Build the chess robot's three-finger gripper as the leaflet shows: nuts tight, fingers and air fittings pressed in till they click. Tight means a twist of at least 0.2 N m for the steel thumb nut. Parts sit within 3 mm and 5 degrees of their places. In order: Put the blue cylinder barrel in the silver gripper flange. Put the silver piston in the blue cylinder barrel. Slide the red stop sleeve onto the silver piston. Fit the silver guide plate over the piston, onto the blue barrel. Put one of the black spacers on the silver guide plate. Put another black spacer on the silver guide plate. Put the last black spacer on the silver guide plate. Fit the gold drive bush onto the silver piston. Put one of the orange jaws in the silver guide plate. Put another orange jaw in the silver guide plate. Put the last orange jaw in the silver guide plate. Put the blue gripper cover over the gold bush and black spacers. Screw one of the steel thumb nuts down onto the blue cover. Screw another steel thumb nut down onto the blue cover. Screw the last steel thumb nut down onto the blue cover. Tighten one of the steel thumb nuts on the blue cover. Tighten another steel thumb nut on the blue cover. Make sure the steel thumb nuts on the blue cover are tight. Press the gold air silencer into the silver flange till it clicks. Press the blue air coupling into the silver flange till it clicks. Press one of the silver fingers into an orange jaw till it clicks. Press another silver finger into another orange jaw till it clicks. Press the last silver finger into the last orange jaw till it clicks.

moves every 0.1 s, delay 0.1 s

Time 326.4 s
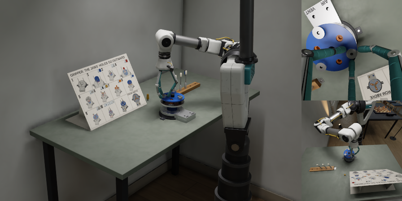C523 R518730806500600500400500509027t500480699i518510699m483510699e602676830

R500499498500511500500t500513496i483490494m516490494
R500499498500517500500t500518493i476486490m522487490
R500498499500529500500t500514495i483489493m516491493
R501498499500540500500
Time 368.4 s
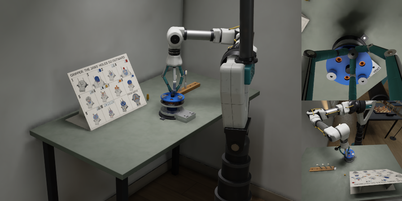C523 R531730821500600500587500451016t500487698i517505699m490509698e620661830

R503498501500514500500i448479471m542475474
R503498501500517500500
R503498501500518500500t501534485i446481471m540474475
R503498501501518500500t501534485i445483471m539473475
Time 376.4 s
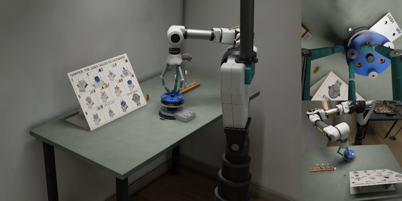C523 R532729822500600500464500407041t500474700i524515700m478513700e620661830

hold
hold
hold
R501499498
R501501498
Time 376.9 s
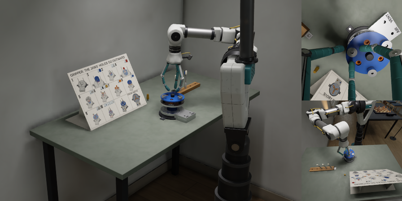C523 R532727822500600500463500407039t500474700i522513700m478513700e620660830

R501504498
R500506499
R500506499
R500505499
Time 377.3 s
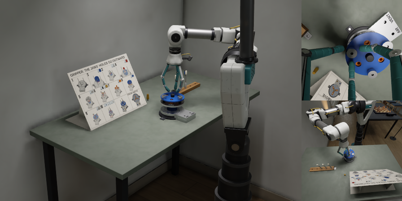C523 R532729822500600500463500407039t500474700i522513700m478513700e620660830

hold
hold
hold
hold
R501499498500489500500t500503499i497498499m504498499
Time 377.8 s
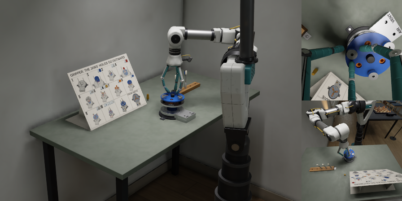C523 R532730822500600500463500407039t500474700i522513700m478513700e620660830

R501499498500476499500t500510497i488493496m512493496
R501499498500461499500t500503499i496498499m504497499
R500499499500451500500t500508498i489494497m510494497
R500499499500445500500t500495502i507503502m494504502
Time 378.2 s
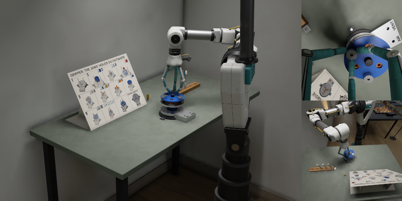C523 R532730822501600500486500401024t500481697i515509697m484509698e620661830

R500498499500443500500i507503502m494504502
R500498499500442500500i508503502m493505502
R500499499500442500500i502501501m498501501
R501499499500442500500
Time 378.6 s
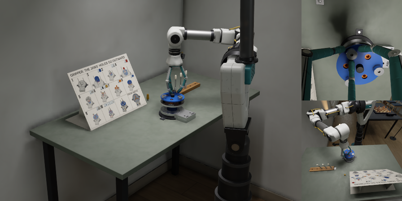C523 R532730822501600500549500413035t500476699i521512699m479512700e620661830

R501499498500445500500m501499500
R500499498500461500500
R500498498500479501500
hold
